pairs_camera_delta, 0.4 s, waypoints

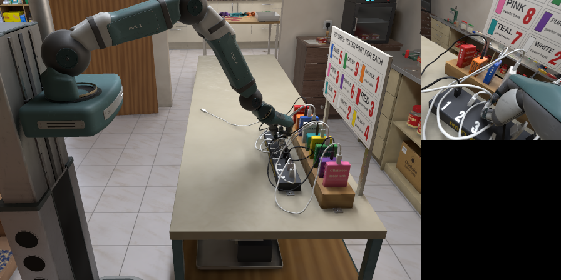R 259 -9 1289, 8 71 70, 100 -10 -1, 3, tips 16 33 125, 16 57 126, 7 45 63. Base. Camera 639, -1 -89 -45

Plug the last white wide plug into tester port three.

position x=+0 y=+6 z=+2 rotation rx=-0.2 ry=+0.0 rz=+0.3 grip=-3 thumb thumb_x=+3 thumb_y=+37 thumb_z=-18 index index_x=+8 index_y=-35 index_z=-20 middle middle_x=+0 middle_y=+0 middle_z=+0
